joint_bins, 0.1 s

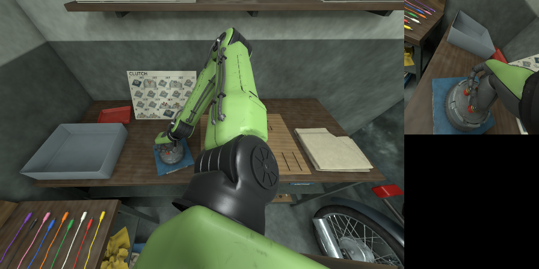R joints -52 109 130 -36 105, 381 -315 95, -1 1 -100, 100 9 -1, 0, tips 11 37 106, 25 53 108, 7 45 70, -10 41 63. Torso joints 772. Base. Head -66 52. Camera 80 -69 670, 25 -56 -79, -91 -41 0

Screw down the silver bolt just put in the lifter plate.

128 128 128 128 128 1 129 127 128 128 129 128 128 128 128 128 128 128 128 128 128 128 128 128
